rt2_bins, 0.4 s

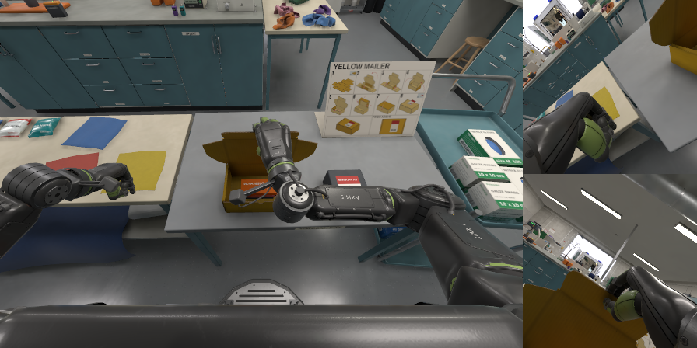R 478 6 1072, 80 19 -57, 56 12 82, 0, tips 16 45 122, 22 58 126, 4 56 124, -13 54 122, -28 55 109. L 386 379 940, 0 -1 -100, -100 0 0, 0, tips 21 -44 80, 17 -48 124, 6 -43 74, -10 -40 66, -22 -38 60. Base. Head 0 54. Camera 92 1 1430, 59 0 -81, 0 -100 0

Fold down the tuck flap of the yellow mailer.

0 124 128 100 134 99 127 255 128 128 127 128 130 129 128 129 128 128 128 128 127 128 129 129 128 128 128 128 128 255 128 128 128 128 128 128 128 128 128 128 128 128 128 128 128 128 128 128 128 128
